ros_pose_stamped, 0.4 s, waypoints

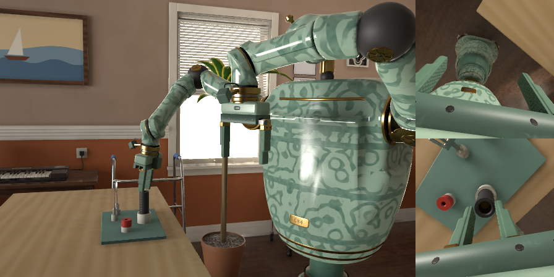R 314 -528 137, 8 -14 -99, -87 -49 0, 32. L 348 -19 316, 0 0 -100, 0 -100 0, 110. Base. Camera 914 530 432, -64 -76 -10, -77 64 2
right_pose: {position: {x: 0.3138, y: -0.5282, z: 0.1366}, orientation: {x: 0.860, y: -0.504, z: 0.069, w: 0.043}}
right_gripper: {position: 0.0318}
left_pose: {position: {x: 0.3483, y: -0.0185, z: 0.3164}, orientation: {x: -1.000, y: -0.001, z: 0.000, w: 0.000}}
left_gripper: {position: 0.1100}
base: {forward: 0.0000, left: 0.0000, turn_left: 0.000}

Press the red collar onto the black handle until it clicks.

right_pose: {position: {x: 0.3205, y: -0.5260, z: 0.1519}, orientation: {x: 0.855, y: -0.512, z: 0.067, w: 0.040}}
right_gripper: {position: 0.0388}
left_pose: {position: {x: 0.3483, y: -0.0184, z: 0.3163}, orientation: {x: -1.000, y: -0.001, z: 0.000, w: 0.000}}
base: {forward: 0.0001, left: 0.0000, turn_left: 0.000}
